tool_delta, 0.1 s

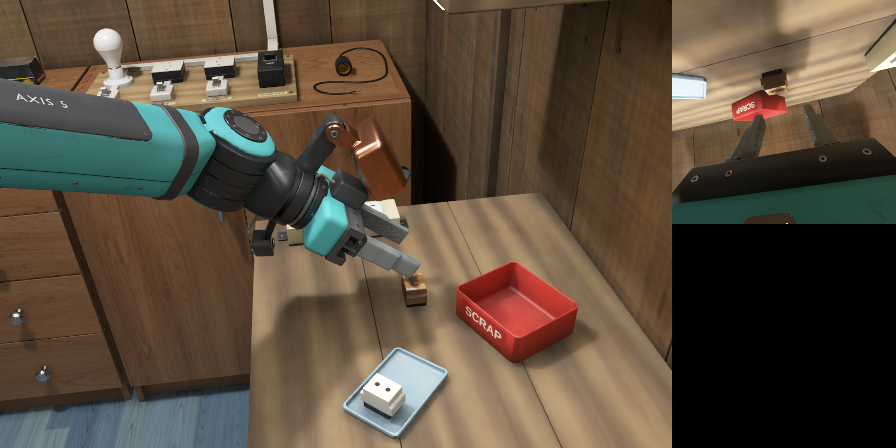R 47 416 577, 79 60 8, -10 -1 100, 54. Camera 1290, -3 55 84, 100 6 0

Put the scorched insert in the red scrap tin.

R504496505500500500500
